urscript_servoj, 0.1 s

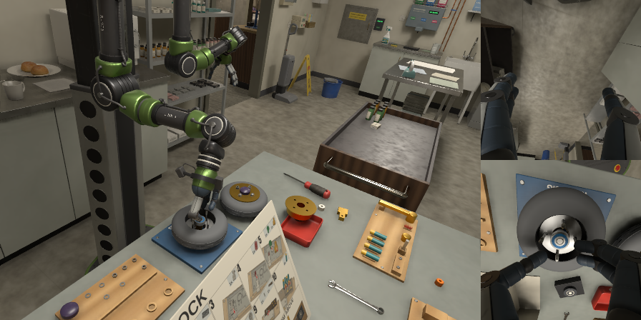R joints 13 -10 103 -40 -87 -97, 384 -360 87, 1 0 -100, 9 100 0, 38, tips 0 -28 130, 12 26 131, -12 29 132. L joints 63 -8 118 -43 -111 -86, 166 550 194, 4 13 -99, -98 17 -1, 126, tips 0 75 145, 12 -74 147, -12 -74 147. Torso joints 845. Base. Camera 566 -984 648, -14 85 -50, 97 23 12
servoj([0.2223, -0.1769, 1.7975, -0.6904, -1.5152, -1.6998]) # right
rq_move(178) # right
set_thumb([0.000, -0.028, 0.130]) # right
set_index([0.012, 0.026, 0.131]) # right
set_middle([-0.012, 0.029, 0.132]) # right
servoj([1.0975, -0.1315, 2.0647, -0.7467, -1.9309, -1.4946]) # left
rq_move(0) # left
set_thumb([0.000, 0.075, 0.145]) # left
set_index([0.012, -0.074, 0.147]) # left
set_middle([-0.012, -0.074, 0.147]) # left
set_torso([0.845])
set_base([0.000, 0.000, 0.0000])

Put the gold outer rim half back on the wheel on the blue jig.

servoj([0.2221, -0.1770, 1.8776, -0.6895, -1.5779, -1.7516]) # right
rq_move(181) # right
set_middle([-0.012, 0.026, 0.131]) # right
